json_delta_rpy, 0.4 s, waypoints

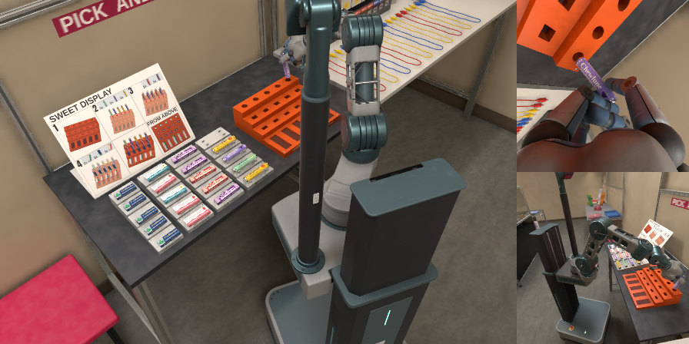R 732 -79 1027, 64 31 -71, 64 30 71, 0, tips 0 23 127, 17 0 161, 0 -18 95, -17 0 161. Base. Camera -615 425 1875, 68 -18 -71, -31 -95 -6

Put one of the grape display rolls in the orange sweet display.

{"arm": {"position": {"x": -0.2, "y": -0.1, "z": -9.6}, "rotation": {"roll": 0.5, "pitch": -0.6, "yaw": 0.0}, "thumb": {"thumb_x": 0.0, "thumb_y": 6.7, "thumb_z": -7.2}, "index": {"index_x": -17.5, "index_y": 0.0, "index_z": -8.7}, "middle": {"middle_x": 0.0, "middle_y": -5.2, "middle_z": 0.4}, "ring": {"ring_x": 17.5, "ring_y": 0.0, "ring_z": -8.7}}}
